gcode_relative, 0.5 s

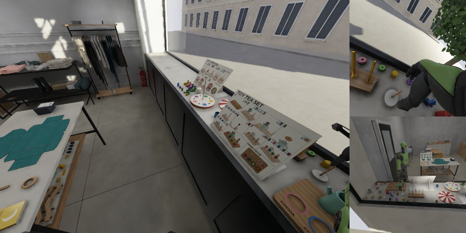R 614 -551 138, 0 0 -100, 48 -88 0, 68, tips 15 6 125, 24 88 126, 6 88 125, -10 40 66. Base. Camera 131 29 599, 73 26 -63, 34 -94 0

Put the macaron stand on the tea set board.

G91 G1 X1.3 Y-1.5 Z-61.0 A0.0 B0.0 C0.0 S67.9
